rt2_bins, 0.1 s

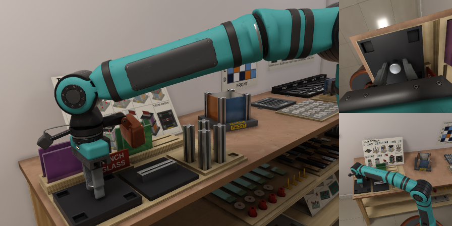R 393 626 46, 0 0 -100, 98 18 0, 40. Base. Camera -189 708 371, 87 -42 -27, -45 -89 -5

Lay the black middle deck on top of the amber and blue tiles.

0 128 128 128 128 127 128 255 128 128 128
